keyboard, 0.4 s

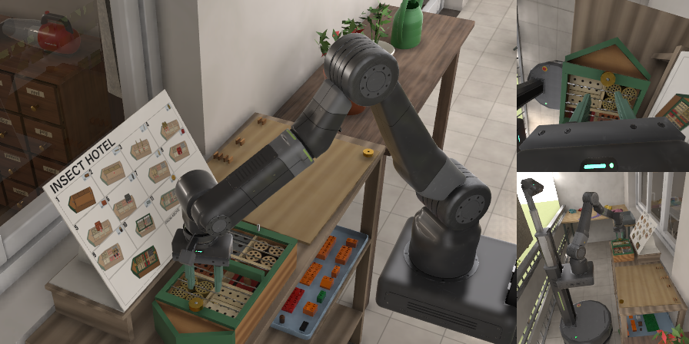R -111 1025 1060, 0 100 0, -99 0 16, 44. Base. Camera 1995, 0 58 82, 100 0 0

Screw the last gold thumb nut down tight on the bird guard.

> d47 r1 w73 q17
